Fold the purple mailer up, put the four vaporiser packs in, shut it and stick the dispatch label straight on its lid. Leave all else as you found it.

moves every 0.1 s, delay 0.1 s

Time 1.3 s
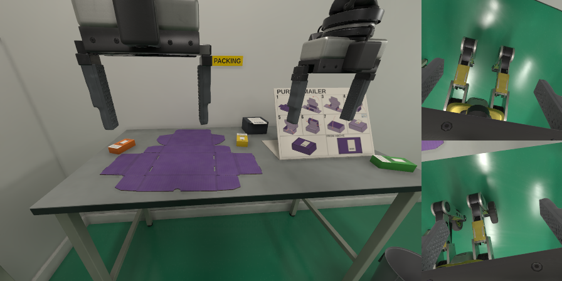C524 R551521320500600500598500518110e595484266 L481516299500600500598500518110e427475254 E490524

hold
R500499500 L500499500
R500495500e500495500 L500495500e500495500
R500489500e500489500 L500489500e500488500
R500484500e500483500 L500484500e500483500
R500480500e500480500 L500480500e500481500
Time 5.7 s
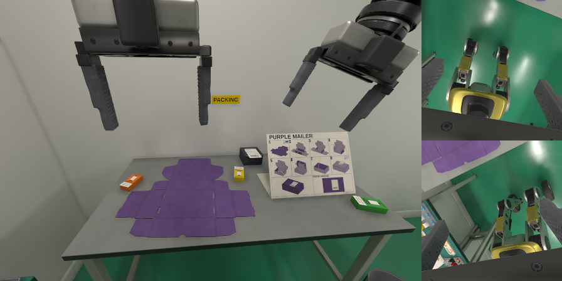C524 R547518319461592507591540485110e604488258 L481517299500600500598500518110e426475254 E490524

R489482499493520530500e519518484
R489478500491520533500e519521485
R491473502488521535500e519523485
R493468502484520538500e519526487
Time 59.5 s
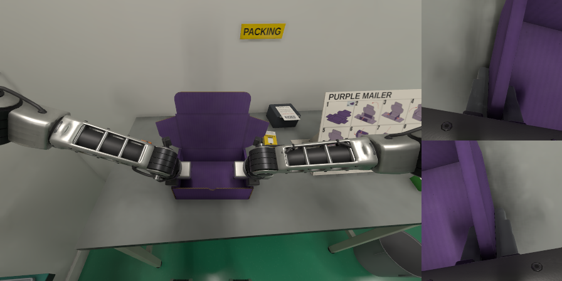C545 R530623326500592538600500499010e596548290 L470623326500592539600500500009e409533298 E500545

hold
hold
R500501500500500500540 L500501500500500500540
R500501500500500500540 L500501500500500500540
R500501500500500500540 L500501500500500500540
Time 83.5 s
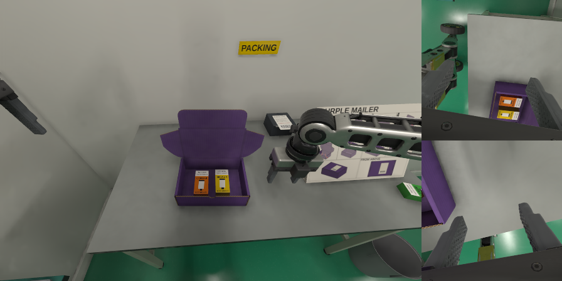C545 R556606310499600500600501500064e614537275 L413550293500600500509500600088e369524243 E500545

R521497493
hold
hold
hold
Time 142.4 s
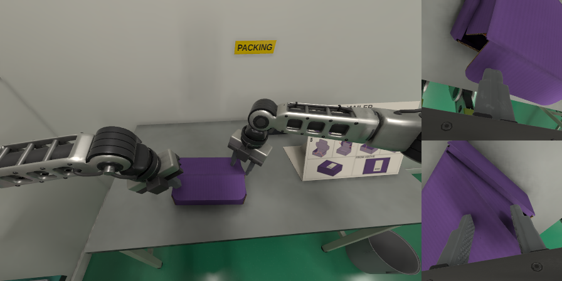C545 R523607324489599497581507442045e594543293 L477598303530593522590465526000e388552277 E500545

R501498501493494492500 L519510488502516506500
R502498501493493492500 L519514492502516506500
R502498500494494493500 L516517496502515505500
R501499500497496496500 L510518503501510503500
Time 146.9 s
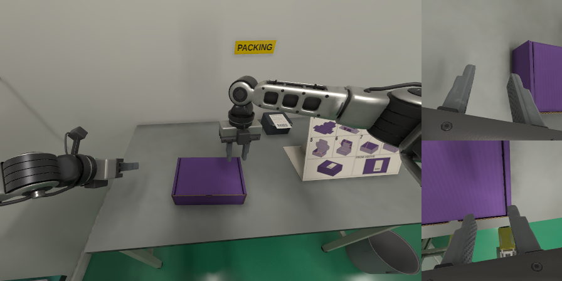C545 R519597326501598481599502515039e581537301 L435597320525574562597480485040e369535241 E500545

R496485506499483504500 L500500500
R496487505499483503500
R497491504499490502500e495494502
Re498495501
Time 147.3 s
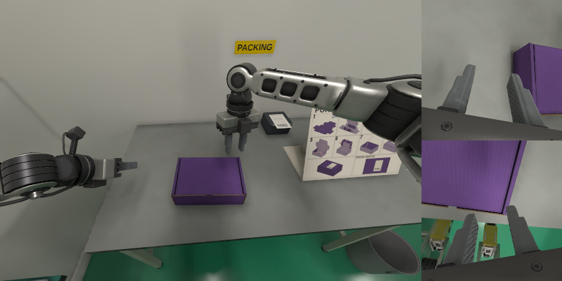C545 R517590329500598480591508540036e578535302 L435597320525574562597480485040e369535241 E500545

R500500500500500500500
hold
hold
hold
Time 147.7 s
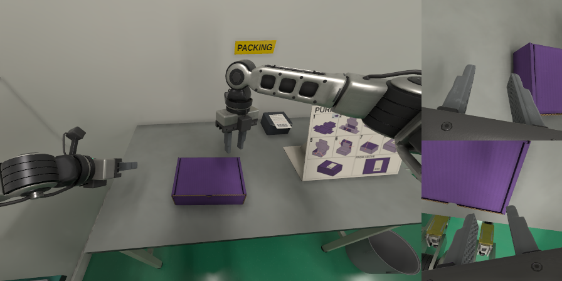C545 R517589329500598479590509542036e578534302 L435598320525574562597480485040e369535241 E500545

hold
L502501500500501499500
L507502500498501496500
L511503500497501492500
L515502501496502489500
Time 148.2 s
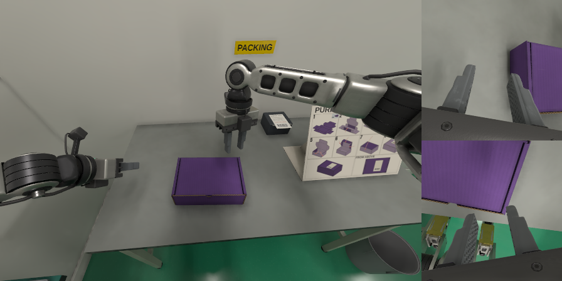C545 R517589329500598479590509542036e578534302 L437598320529574561596476484040e369535241 E500545

L519502502495502486500
L523499505495501482500
L525496507496500479500
L525492511497498476500
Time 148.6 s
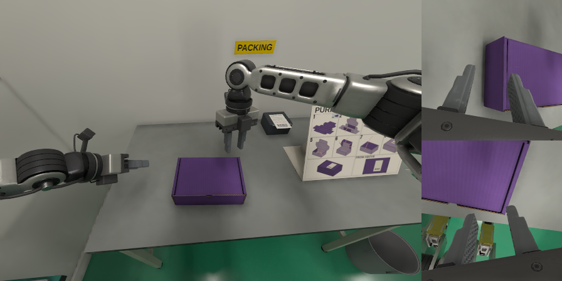C545 R517589329500598479590509542036e578534302 L446598322547569555587453485040e370537244 E500545

L522487516497496474500
L518483523498493473500
L512479530500490472500
L504477535501486472500
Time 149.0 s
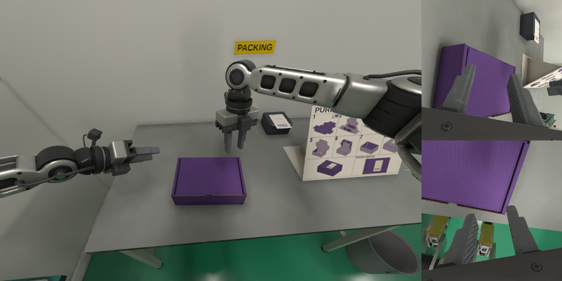C545 R517589329500598479590509542036e578534302 L455592330566548557562422493040e371540249 E500545

L494477541502482472500
L483480544502479473500e506508514
L472485546502475476500e506507514
L461490546502472479500
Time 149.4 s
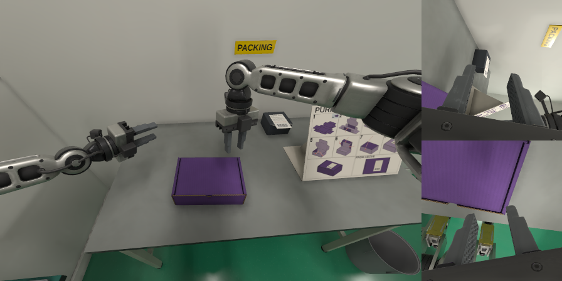C545 R517589329500598479590509542036e578534302 L451583348561519577526404503040e373544254 E500545

L454498542501471482500
R500500500 L449504536500470485500
L447510529498470487500
L447515521497471489500
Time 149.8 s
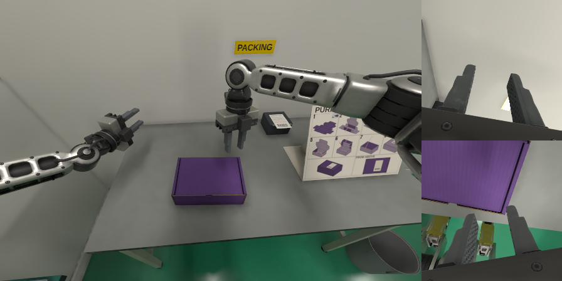C545 R517589329500598479590509542036e578534302 L430582366526507596498400508040e376549259 E500545

L450518514496473492500
L454520508495475494500
L460520503495478496500
L468518499495482497500
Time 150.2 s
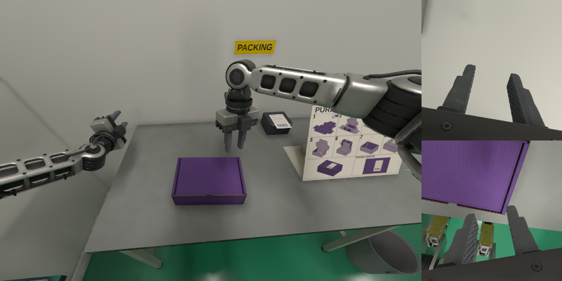C545 R517589329500598479590509542036e578534302 L409590371488512599482402510040e379552263 E500545

L475514497495486498500
L482511497496490498500
L490507498498494499500
L496503499499497500500
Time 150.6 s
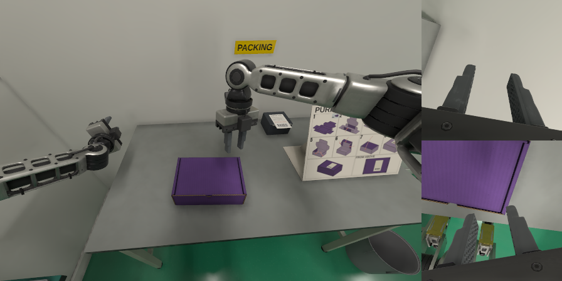C545 R517589329500598479590509542036e578534302 L399596370470519594477403512040e380554264 E500545

hold
hold
hold
B500500496
B500500488
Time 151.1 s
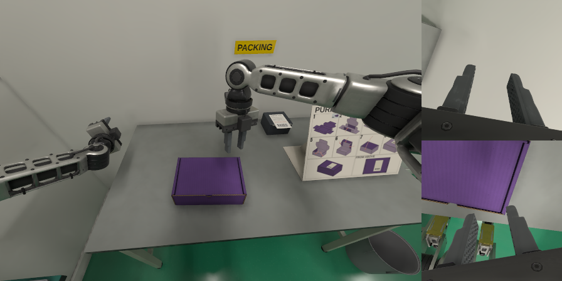C545 R517589329500598479590509542036e578534302 L399596370469519593477403512040e380554264 E500545

B500500479
R501500500 L501500501 B500500469
L501500501 B500500460
R501500500 B500500452
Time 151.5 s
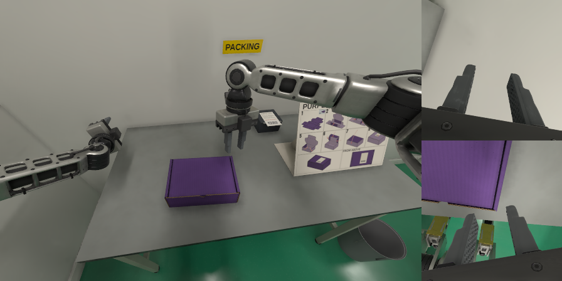C545 R517589329500598479590509542036e576534303 L399597370469519593477403512040e380554263 E500545

L501500500 B500500444
R501500500 L501500500 B500500437
B500500432
L501500500 B500500428
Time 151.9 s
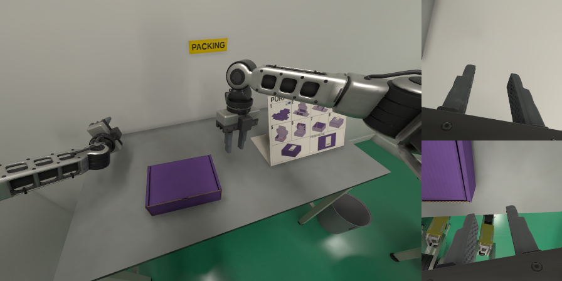C545 R517589329500598479590509542036e576534304 L399596371469519593477403512040e380555262 E500545

B500500424
B500500421
B500500419
L500499500 B500500419
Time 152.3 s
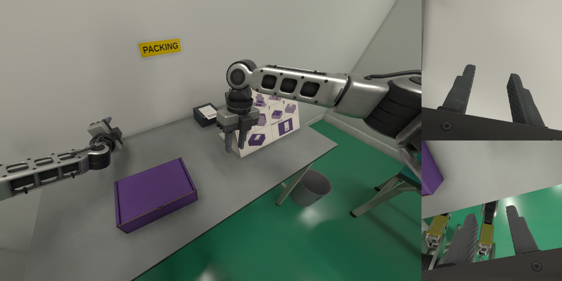C545 R517589329500598479590509542036e575534304 L399597371469519593477403512040e379555261 E500545

B500500421
B500500424
L500500500 B500500427
B500500431
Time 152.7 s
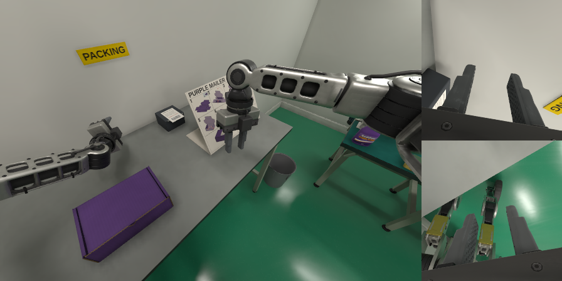C545 R517589329500598479590509542036e576534304 L399596371469519593477403512040e380555262 E500545

B500500437
B500500444
L499500499 B500500451
B500500459
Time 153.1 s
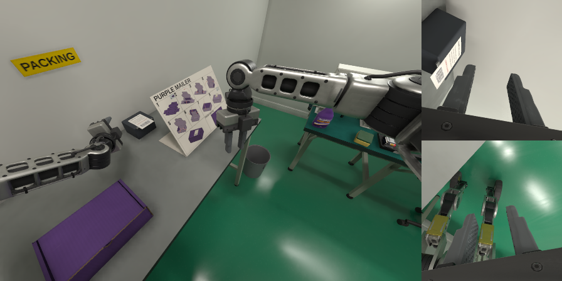C545 R517589329500598479590509542036e576534303 L399596371469519593477403512040e380555263 E500545

B500500468
R499500500 B500500478
L499500499 B500500487
R499500500 L498500499
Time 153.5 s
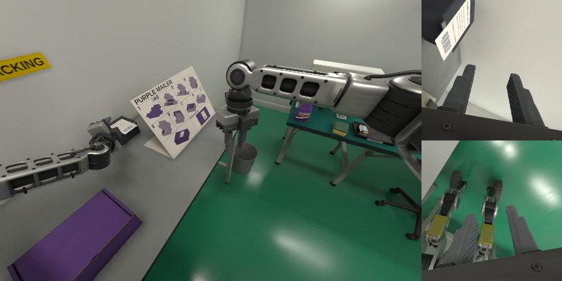C545 R517589329500598479590509542036e577534302 L399596371469519593477403512040e380554264 E500545

R499500500
hold
hold
hold
L501516502
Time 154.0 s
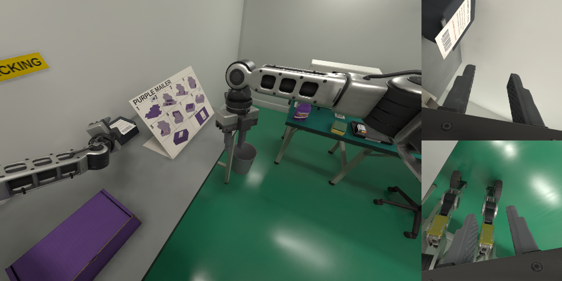C545 R517589329500598479590509542036e578534302 L399596370469519593477403512040e381554265 E500545

L502532503
L503537503
L502533503
L502528503500501500500
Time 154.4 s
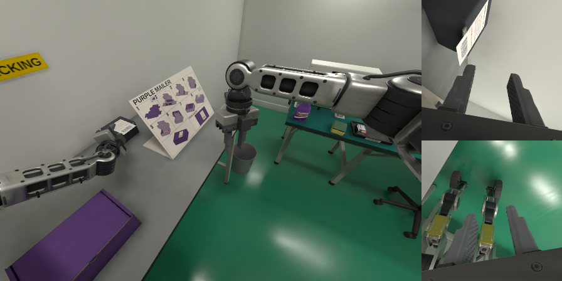C545 R517589329500598479590509542036e578534302 L400607371469519593477403512040e384560267 E500545

L501522502
L501512500
hold
L500500500
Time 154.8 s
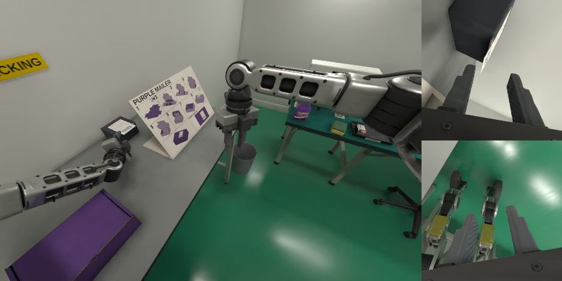C545 R517589329500598479590509542036e578534302 L400616372470519593477403512040e388565269 E500545

hold
L499500502
L496502512
L494504522500499500500
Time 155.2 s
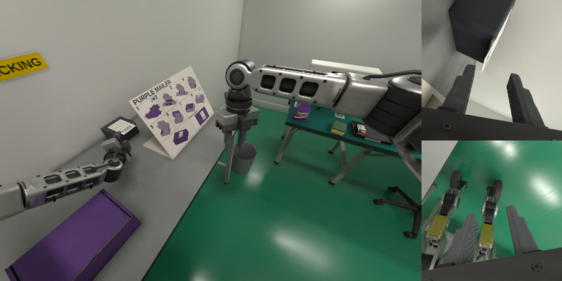C545 R517589329500598479590509542036e578534302 L400617373470519593477403513040e388565269 E500545

L494505524
L495505519
L495503515
L497502511
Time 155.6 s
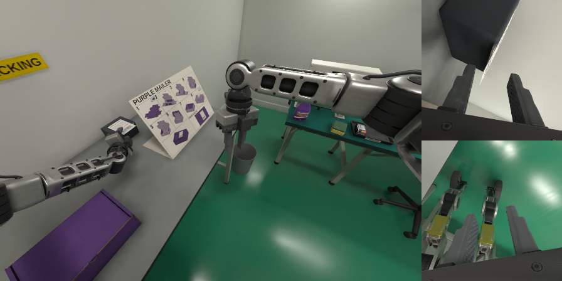C545 R517589329500598479590509542036e578534302 L397619382469519593477403512040e394567274 E500545

L498501506
hold
hold
L500500500500500500460
hold
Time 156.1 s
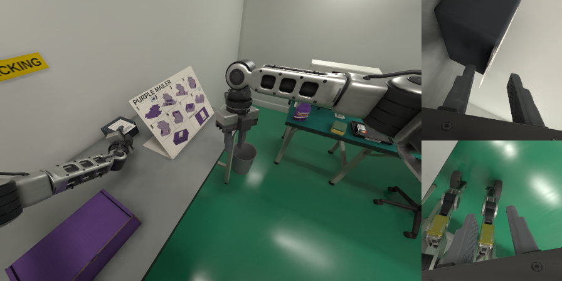C545 R517589329500598479590509542036e578534302 L396619385469519593477403512040e397568276 E500545

hold
hold
hold
hold
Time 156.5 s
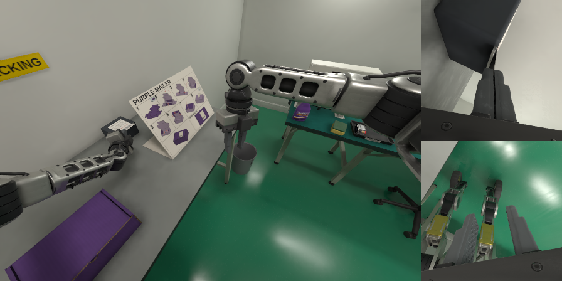C545 R517589329500598479590509542036e578534302 L396619385469519593477403512000e397568276 E500545

L502493499
L505485498
L508478496
L508471495
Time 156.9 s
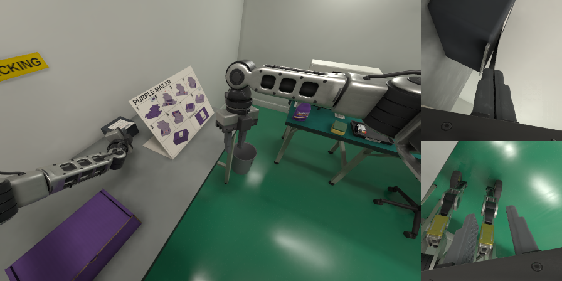C545 R517589329500598479590509542036e578534302 L398616384469519593477403513000e395566276 E500545

L510466495
L510466492
L507475479500502500500
L504487465500504500500
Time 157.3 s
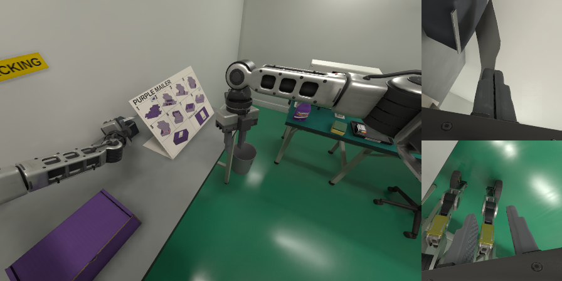C545 R517589329500598479590509542036e578534302 L402602382469519593477403512000e388560273 E500545

L503492458500509499500
L504494458499515499500
L506494458498518499500
L509494458498518499500
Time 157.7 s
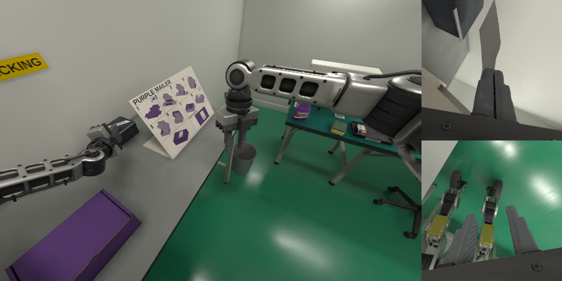C545 R517589329500598479590509542036e578534302 L403597365482520596478404516000e377552259 E500545

L515494458498518499500
L521495461498519499500
L529496466498519498500
L536497470498518498500
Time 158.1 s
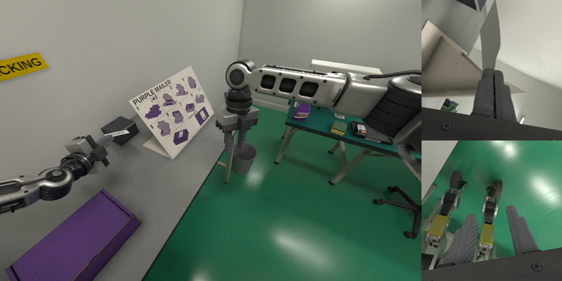C545 R517589329500598479590509542036e578534302 L409594347508523597483405524000e370542244 E500545

L541497476498518499500
L544497480498518499500
L546498483498518499500
L546498484498518499500
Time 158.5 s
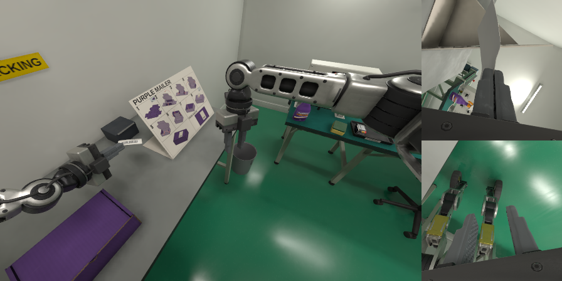C545 R517589329500598479590509542036e578534302 L427593336534526591488406531000e369538240 E500545

L545498484498518499500
L545498483498518499500
L543497484499517498500
L537497486499515498500e503506511
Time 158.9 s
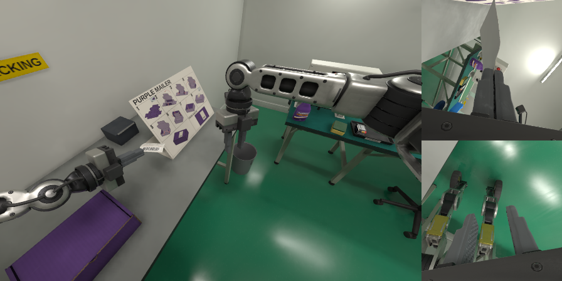C545 R517589329500598479590509542036e578534302 L446592329557527577496407536000e370541242 E500545

L522499492499509500500
hold
hold
hold
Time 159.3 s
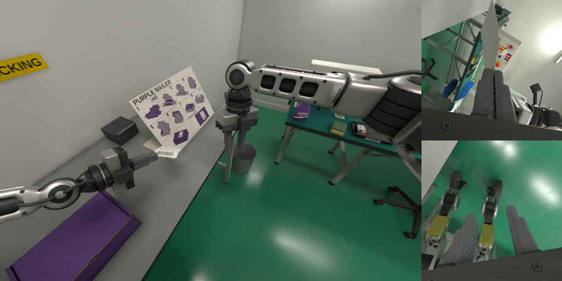C545 R517590329500598479590509542036e578534302 L456591325568528568500407537000e371543245 E500545

L500500500 B500500502
B500500509
B500500518
B500500528
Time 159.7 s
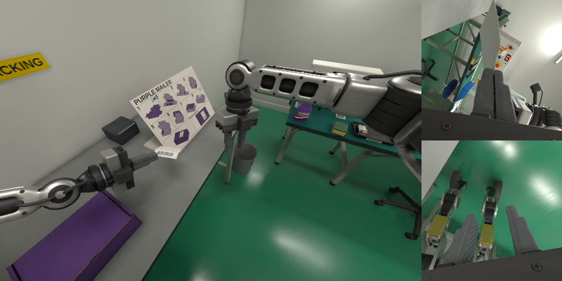C545 R517590329500598479590509542036e577534302 L456591325567528568500407537000e371543245 E500545

R499500500 L499500500 B500500538
B500500546
R499500500 B500500553
B500500560
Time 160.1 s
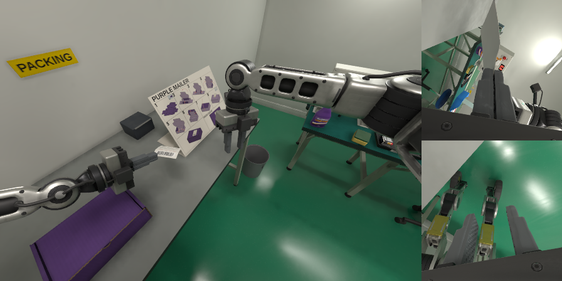C545 R517590329500598479590509542036e577534302 L456591325567528568500407537000e371543245 E500545

B500500567
R499500500 L499500499 B500500572
B500500576
B500500578
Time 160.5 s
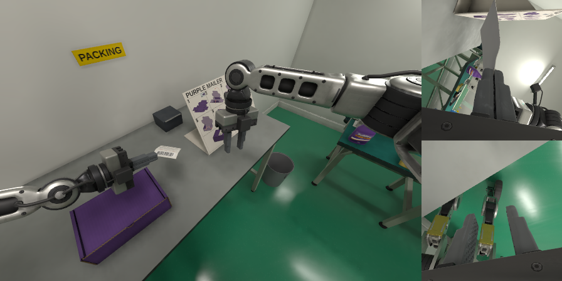C545 R517590329500598479590509542036e577534302 L456591325567528568500407537000e371542245 E500545

B500500580
B500500580
B500500580
B500500578
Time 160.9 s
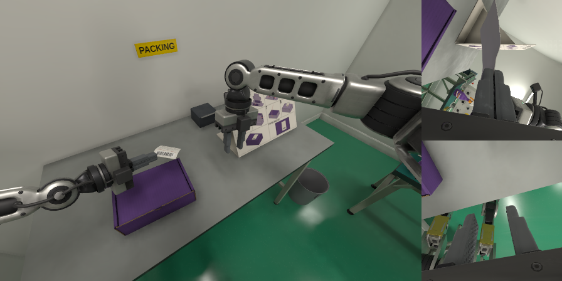C545 R517590329500598479590509542036e577534302 L456591325567528568500407537000e371542245 E500545

B500500575
B500500570
B500500565
B500500559
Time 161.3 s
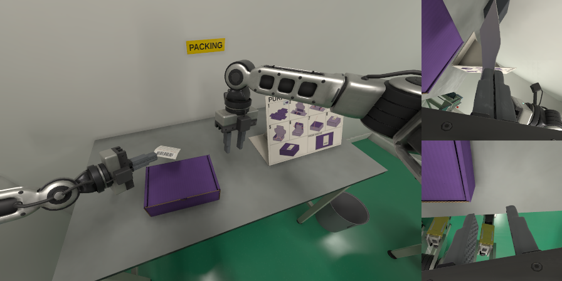C545 R517590329500598479590509542036e577534302 L456591325567528568500407537000e371542245 E500545

B500500552
R501500500 L501500501 B500500544
B500500535
B500500526
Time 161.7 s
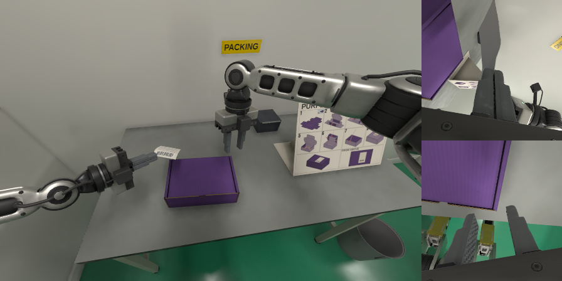C545 R517590329500598479590509542036e577534302 L456591325568528568500407537000e371542245 E500545

B500500517
R501500500 L501500500
hold
hold
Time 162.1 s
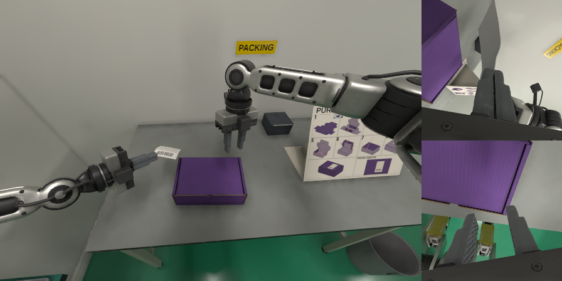C545 R517590329500598479590509542036e578534302 L456591325567528568500407537000e371543245 E500545

hold
hold
L516504500500500499500
L532508500500499498500
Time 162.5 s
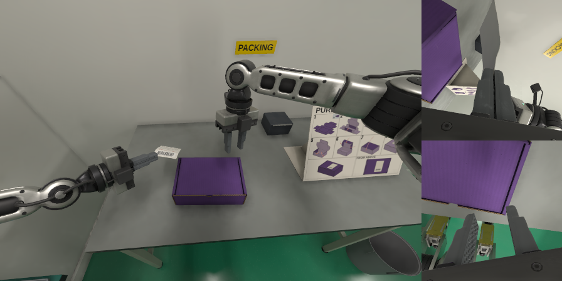C545 R517590329500598479590509542036e578534302 L457591325567528568500407537000e371543245 E500545

L540510500500499497500
L542510500500499497500
L543511500500499497500
L542511500500499497500
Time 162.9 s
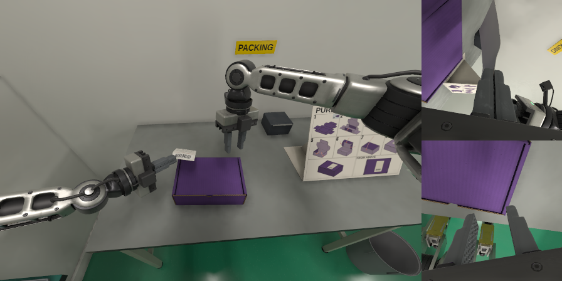C545 R517590329500598479590509542036e578534302 L473595325568525569496407537000e376552257 E500545

L540510499500499497500
L536509499500499498500
L530507500500499498500
L524506500
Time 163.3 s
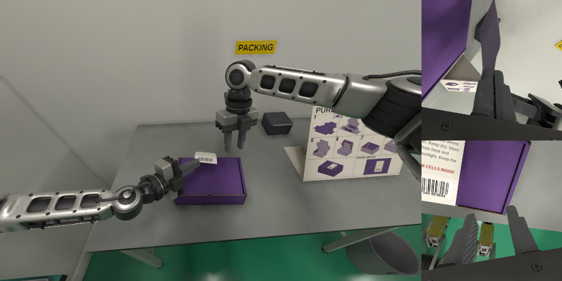C545 R517590329500598479590509542036e577534302 L490599325568522570491407537000e387563268 E500545

L514503499500500499500
hold
hold
hold
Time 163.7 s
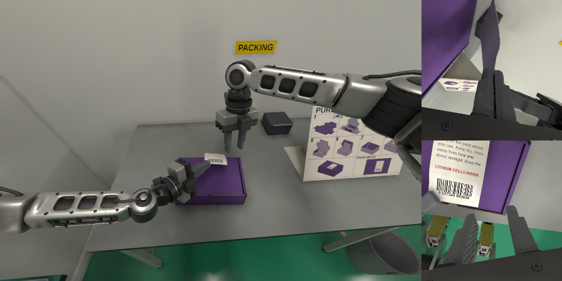C545 R517590329500598479590509542036e577534302 L497601325568521571490408537000e392568271 E500545

L499500498500498495500e500504497
R499501500 L499501494500496491500
R492508503 L500506489500497493500
R483516506 L500509486
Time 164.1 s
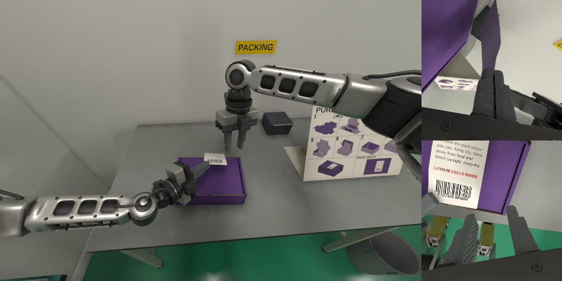C545 R517590329500598479590509542036e577534302 L496601323567516573482409537000e392570270 E500545

R478522507 L500511487499500500500
R477524507 L500511489498500500500
R480526506 L500511492497500500500
R483526506 L500511493495500500500
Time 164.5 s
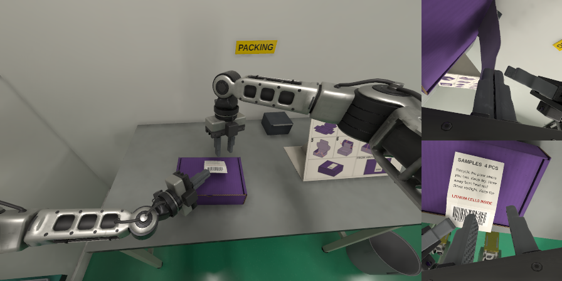C545 R508598332500598479590509542036e568539304 L497605318567516573480410538000e393573266 E500545

R488525504 L500511494495500500500
R492523502 L500512494495500500500
R496520502 L500513495495501500500
R498517501 L500513497495501500500
